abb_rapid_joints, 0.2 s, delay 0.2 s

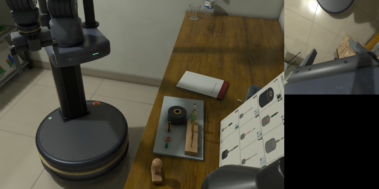R joints 27 25 94 0 62 -27, 422 -185 253, 0 0 -100, 0 100 0, 110. Torso joints 513. Base. Camera 1242 -245 716, -69 38 -61, 48 88 1
MoveAbsJ [27.1,24.7,93.5,0.0,61.8,-27.1], vmax, fine, tool0;
g_MoveTo 110.0;
Set_torso [513.5];
Set_base [0.0,0.0,0.0];

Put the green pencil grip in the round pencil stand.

MoveAbsJ [27.0,24.9,93.3,0.0,61.8,-27.0], vmax, fine, tool0;
Set_base [10.4,1.6,0.0];
